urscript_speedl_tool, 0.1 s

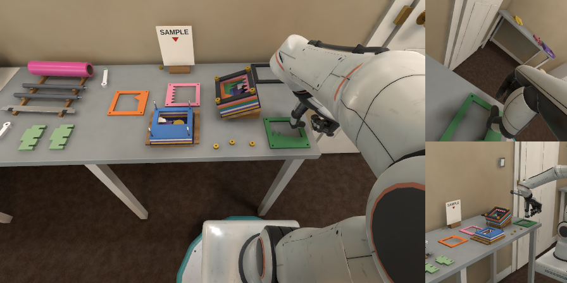R 309 516 425, 0 100 -1, 100 0 3, 10, tips 25 45 154, 25 89 156, 9 62 105, -14 57 94, -30 56 85. Base. Head 0 54. Camera 1330, 0 81 58, 100 0 0

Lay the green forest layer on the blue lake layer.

speedl(in_tool([0.007, -0.004, 0.037, -0.04, 0.04, 0.00]), a=5)
rq_move(237)
set_thumb([0.000, 0.000, 0.000])
set_index([0.000, 0.000, 0.000])
set_middle([0.000, 0.000, 0.000])
set_ring([0.000, 0.000, 0.000])
set_little([0.000, 0.000, 0.000])
set_base([0.000, 0.000, 0.00])
set_head([0.00, 0.00])
